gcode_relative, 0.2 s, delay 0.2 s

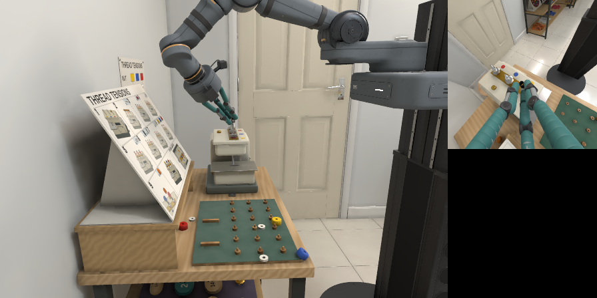R 521 -135 256, -51 -51 -70, -86 37 36, 15. Base. Camera 561 832 413, -2 -96 -26, -100 2 -2

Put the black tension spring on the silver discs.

G91 G1 X-0.2 Y0.1 Z-5.7 A0.0 B0.0 C0.0 S9.0
